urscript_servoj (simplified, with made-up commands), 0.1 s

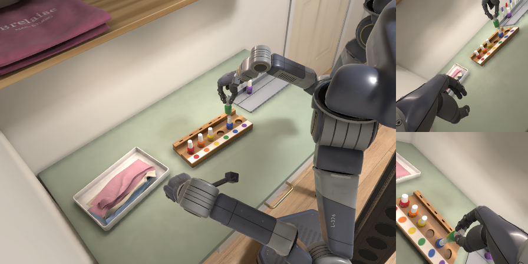R joints 16 25 -45 104 -4 -90 36, 500 -93 164, 2 1 -100, 100 -10 2, 7, tips 16 34 124, 25 54 126, 7 58 125, -10 43 56, -22 42 51. L joints 106 40 -82 108 69 -76 -39, 393 348 158, 8 -4 -100, -86 50 -9, 21, tips 15 -28 124, 23 -65 125, 6 -65 125, -10 -40 66, -21 -39 59. Torso joints 616. Base. Camera 64 702 895, 43 -57 -70, -84 -53 -8
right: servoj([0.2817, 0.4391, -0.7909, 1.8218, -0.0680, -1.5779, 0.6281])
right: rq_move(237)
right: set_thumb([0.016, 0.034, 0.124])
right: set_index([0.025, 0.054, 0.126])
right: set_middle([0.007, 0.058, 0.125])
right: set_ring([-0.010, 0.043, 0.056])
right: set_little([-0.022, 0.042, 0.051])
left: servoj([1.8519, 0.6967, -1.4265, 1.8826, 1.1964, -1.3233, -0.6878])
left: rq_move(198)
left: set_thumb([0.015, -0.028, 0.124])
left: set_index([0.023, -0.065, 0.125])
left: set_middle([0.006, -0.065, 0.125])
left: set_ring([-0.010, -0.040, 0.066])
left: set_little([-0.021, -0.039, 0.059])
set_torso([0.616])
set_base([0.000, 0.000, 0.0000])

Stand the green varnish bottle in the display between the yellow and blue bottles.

right: servoj([0.1838, 0.4808, -0.8056, 1.7610, -0.0848, -1.5583, 0.7111])
right: rq_move(255)
right: set_thumb([0.018, 0.052, 0.118])
right: set_index([0.022, 0.045, 0.122])
right: set_middle([0.006, 0.050, 0.121])
right: set_ring([-0.010, 0.044, 0.056])
left: servoj([1.8521, 0.6973, -1.4256, 1.8833, 1.1977, -1.3242, -0.6875])
left: set_index([0.024, -0.066, 0.125])
set_base([0.000, 0.000, 0.0002])
